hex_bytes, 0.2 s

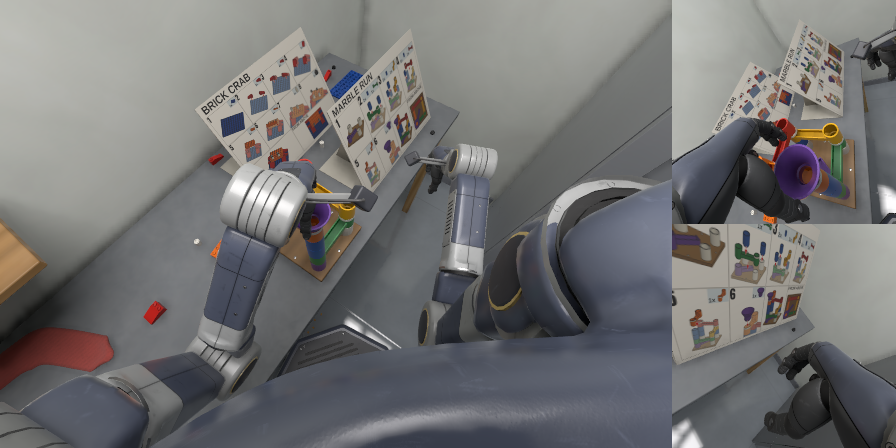R 253 639 452, 0 100 0, 17 0 99, 52, tips 15 13 125, 24 80 126, 6 80 126, -10 40 66, -22 40 59. L -52 458 262, 3 100 1, 2 1 -100, 88, tips 15 5 124, 24 -98 125, 7 -98 125, -10 -42 64, -22 -40 58. Base. Camera 785, 0 90 45, 100 0 0

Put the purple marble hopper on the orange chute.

7FD80280280080080073E8008008008008008008008008008008008008008008005FE7ED73C80080080016680080080080080080080080080080080D806800800800800800800
